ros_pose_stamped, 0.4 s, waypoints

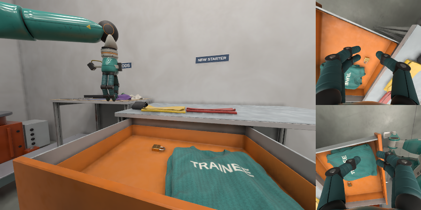R 394 -183 260, -1 1 -100, -100 0 1, 36, tips 0 -27 145, 12 26 146, -12 26 147. L 490 402 263, 12 8 -99, 87 47 15, 35, tips 0 27 146, 12 -26 146, -12 -26 147. Base. Head 26 6. Camera 171 40 270, 90 43 -10, 43 -90 0
right_pose: {position: {x: 0.3938, y: -0.1830, z: 0.2601}, orientation: {x: 0.707, y: -0.707, z: -0.007, w: 0.000}}
right_gripper: {position: 0.0360}
right_thumb: {thumb_x: 0.0000, thumb_y: -0.0272, thumb_z: 0.1451}
right_index: {index_x: 0.0115, index_y: 0.0262, index_z: 0.1464}
right_middle: {middle_x: -0.0115, middle_y: 0.0257, middle_z: 0.1467}
left_pose: {position: {x: 0.4900, y: 0.4018, z: 0.2626}, orientation: {x: 0.510, y: 0.857, z: 0.067, w: 0.032}}
left_gripper: {position: 0.0353}
left_thumb: {thumb_x: 0.0000, thumb_y: 0.0266, thumb_z: 0.1458}
left_index: {index_x: 0.0115, index_y: -0.0257, index_z: 0.1462}
left_middle: {middle_x: -0.0115, middle_y: -0.0259, middle_z: 0.1467}
base: {forward: 0.0000, left: 0.0000, turn_left: 0.000}
head: {pan: 0.449, tilt: 0.101}

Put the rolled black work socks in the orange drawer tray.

right_pose: {position: {x: 0.3937, y: -0.1830, z: 0.2600}, orientation: {x: 0.707, y: -0.707, z: -0.007, w: 0.001}}
right_gripper: {position: 0.0361}
right_thumb: {thumb_x: 0.0000, thumb_y: -0.0278, thumb_z: 0.1451}
right_index: {index_x: 0.0115, index_y: 0.0267, index_z: 0.1463}
right_middle: {middle_x: -0.0115, middle_y: 0.0269, middle_z: 0.1466}
left_pose: {position: {x: 0.4899, y: 0.4018, z: 0.2626}, orientation: {x: 0.510, y: 0.857, z: 0.067, w: 0.032}}
left_gripper: {position: 0.0356}
left_thumb: {thumb_x: 0.0000, thumb_y: 0.0269, thumb_z: 0.1458}
left_index: {index_x: 0.0115, index_y: -0.0256, index_z: 0.1462}
left_middle: {middle_x: -0.0115, middle_y: -0.0260, middle_z: 0.1466}
base: {forward: -0.0084, left: 0.0631, turn_left: -0.129}
